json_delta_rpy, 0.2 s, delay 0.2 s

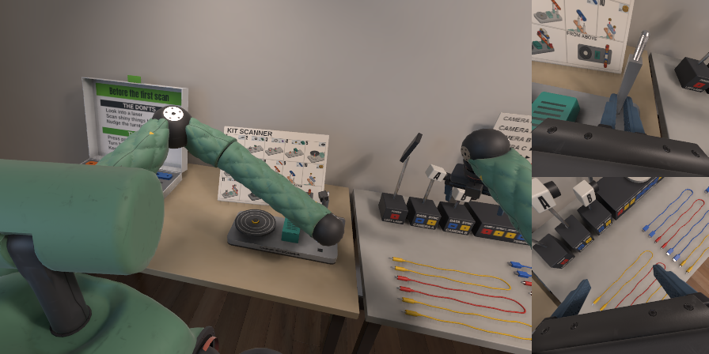R 653 -711 255, 32 -35 -88, -53 -84 14, 110. L 689 -327 85, 87 0 -50, 1 -100 0, 13. Base. Camera -105 -267 679, 85 16 -50, 21 -98 6

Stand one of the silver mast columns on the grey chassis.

{"left": {"position": {"x": -1.8, "y": 0.0, "z": 0.6}, "grip": 0.28}}
